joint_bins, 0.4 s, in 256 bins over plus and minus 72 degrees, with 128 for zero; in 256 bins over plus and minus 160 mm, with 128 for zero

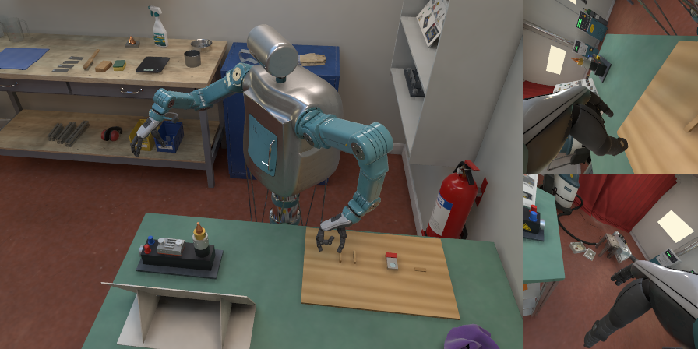R joints 29 47 -15 119 40 -90 31, 472 -315 223, 0 0 -100, 100 0 0, 96, tips 15 -12 123, 21 106 124, 4 106 125. L joints -17 122 -83 136 -87 -55 125, 136 455 135, 24 30 -92, -77 64 1, 31, tips 15 -15 124, 15 -78 125, 6 -43 74. Torso joints 423. Base. Camera 850 1172 1283, -41 -66 -64, -84 54 -1

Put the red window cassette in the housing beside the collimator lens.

128 128 128 128 128 128 128 255 128 128 128 128 128 128 128 128 128 118 119 99 114 105 97 132 83 128 128 128 128 128 128 128 128 128 129 128 128 128
